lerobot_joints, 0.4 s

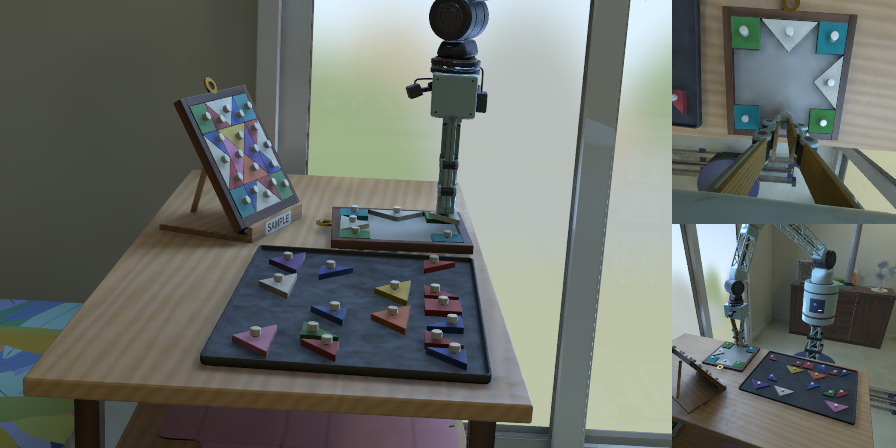R joints 28 58 99 0 23 -26, 738 -376 828, 0 0 -100, -4 -100 0, 13. Torso joints 242. Camera 863 1669 1293, 4 -97 -25, -100 -5 4
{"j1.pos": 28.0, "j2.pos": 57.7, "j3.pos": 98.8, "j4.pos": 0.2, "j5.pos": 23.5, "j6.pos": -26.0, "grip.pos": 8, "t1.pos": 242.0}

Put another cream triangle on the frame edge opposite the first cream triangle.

{"j1.pos": 28.0, "j2.pos": 59.2, "j3.pos": 98.6, "j4.pos": 0.4, "j5.pos": 22.1, "j6.pos": -26.1, "grip.pos": 5, "t1.pos": 241.9}
